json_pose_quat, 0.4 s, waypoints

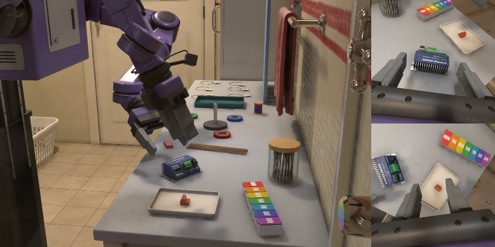R 501 -261 149, 40 5 -92, 67 -69 25, 46. L 438 -123 68, 66 -56 -50, -65 -76 0, 94. Camera 651 -1109 447, -16 94 -31, 99 16 -2
{"right": {"position": [0.501, -0.261, 0.149], "rotation": [0.056, 0.899, 0.387, 0.197], "gripper": 0.046}, "left": {"position": [0.438, -0.123, 0.068], "rotation": [0.171, 0.813, -0.299, 0.469], "gripper": 0.094}}

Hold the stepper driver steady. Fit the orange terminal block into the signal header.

{"right": {"position": [0.468, -0.362, 0.073], "rotation": [0.233, 0.926, 0.231, 0.184]}}
